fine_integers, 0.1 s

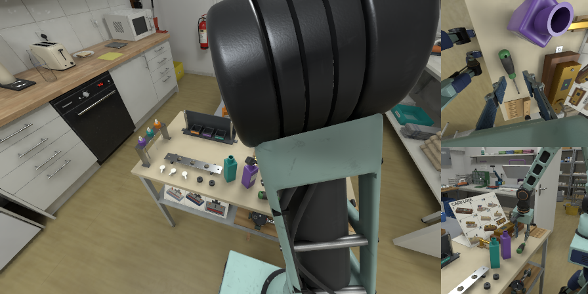R 379 51 93, 17 -24 -96, 98 17 14, 46. Base. Camera -5 159 681, 65 20 -73, 30 -95 0
37887,5149,9268,18582,21579,-972,4600,0,0,0

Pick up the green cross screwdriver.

37351,5190,7068,18584,21644,-1017,4600,3,8,0
